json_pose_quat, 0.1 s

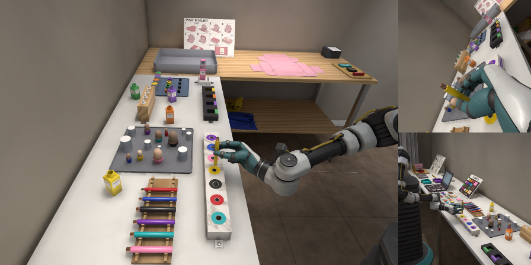R 395 -498 128, 100 -8 -1, -8 -100 -3, 9, tips 15 35 124, 24 58 126, 6 60 125, -10 42 56, -22 41 51. Base. Camera 479 109 620, -3 -82 -57, -100 1 3
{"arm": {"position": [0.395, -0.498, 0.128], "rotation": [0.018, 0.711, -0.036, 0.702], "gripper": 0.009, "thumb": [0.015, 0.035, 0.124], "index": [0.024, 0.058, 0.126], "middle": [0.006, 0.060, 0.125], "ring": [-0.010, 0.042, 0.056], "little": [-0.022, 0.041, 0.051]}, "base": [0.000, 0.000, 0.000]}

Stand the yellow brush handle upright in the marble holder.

{"arm": {"position": [0.391, -0.498, 0.117], "rotation": [0.013, 0.706, -0.037, 0.707], "gripper": 0.000, "thumb": [0.016, 0.045, 0.122], "index": [0.023, 0.053, 0.124], "middle": [0.006, 0.056, 0.123], "little": [-0.021, 0.041, 0.052]}}
